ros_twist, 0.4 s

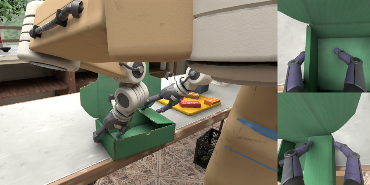R 481 -80 882, 68 18 -71, -12 -93 -36, 59, tips 0 -38 146, 0 37 147. L 491 104 819, 56 -3 -83, -11 -99 -3, 58, tips 0 37 146, 0 -37 147. Base. Camera -18 402 1183, 73 -60 -32, -63 -78 4

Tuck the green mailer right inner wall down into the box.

right_twist: {linear: {x: 0.001, y: 0.009, z: -0.032}, angular: {x: -0.13, y: 0.01, z: 0.01}}
right_gripper: {position: 0.060}
right_thumb: {thumb_x: 0.000, thumb_y: 0.000, thumb_z: 0.000}
right_index: {index_x: 0.000, index_y: 0.000, index_z: 0.000}
left_twist: {linear: {x: 0.000, y: 0.000, z: 0.000}, angular: {x: 0.00, y: 0.00, z: 0.00}}
left_gripper: {position: 0.062}
left_thumb: {thumb_x: 0.000, thumb_y: 0.000, thumb_z: 0.000}
left_index: {index_x: 0.000, index_y: 0.000, index_z: 0.000}
cmd_vel: {linear: {x: 0.000, y: 0.000}, angular: {z: 0.000}}
